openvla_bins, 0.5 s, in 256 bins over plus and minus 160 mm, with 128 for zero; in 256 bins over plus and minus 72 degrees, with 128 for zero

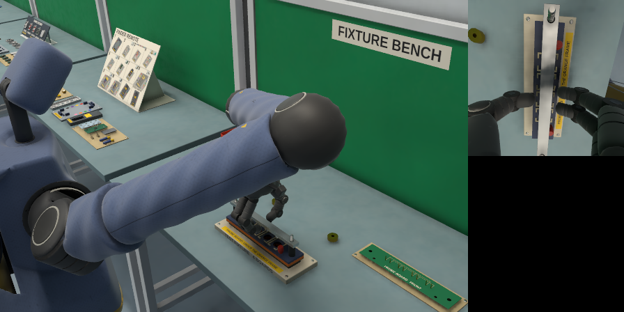R 76 184 1414, 5 87 49, -80 33 -51, 34, tips 0 -29 158, 15 27 160, -15 28 160. Base. Camera 927, -5 -87 -49

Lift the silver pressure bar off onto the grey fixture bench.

128 128 128 128 128 128 20 128 138 128 128 118 128 128 118 128 128 128 128
